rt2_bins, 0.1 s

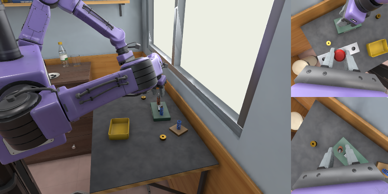R 628 65 95, 30 17 -94, 49 -87 0, 38. L 532 181 187, 22 -30 -93, -82 -58 0, 33. Base. Camera 143 -639 558, 43 75 -50, 86 -50 -2

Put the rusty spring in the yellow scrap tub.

0 128 128 122 128 128 128 151 128 128 128 128 128 128 194 128 128 128
